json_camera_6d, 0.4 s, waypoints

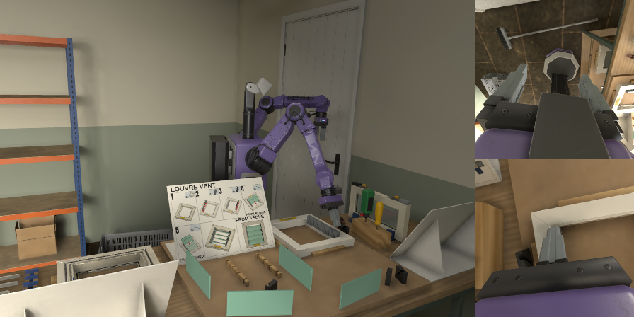R 430 283 1564, 19 95 -26, -90 6 -44, 0. L 498 -131 2208, -3 98 22, 14 22 -96, 94. Base. Camera 708, 3 -98 -22
{"right": {"position": [0.430, 0.283, 1.564], "rotation": [0.395, -0.317, -0.862, -0.898, 0.065, -0.435], "gripper": 0.000}, "left": {"position": [0.498, -0.131, 2.208], "rotation": [0.989, -0.001, 0.147, 0.143, 0.220, -0.965], "gripper": 0.094}, "base": [0.000, 0.000, 0.000]}

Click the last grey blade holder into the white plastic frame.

{"right": {"position": [0.429, 0.309, 1.570], "rotation": [0.392, -0.320, -0.862, -0.897, 0.072, -0.435], "gripper": 0.000}, "left": {"position": [0.498, -0.132, 2.209], "rotation": [0.989, -0.002, 0.147, 0.144, 0.220, -0.965], "gripper": 0.094}, "base": [0.000, 0.000, 0.001]}
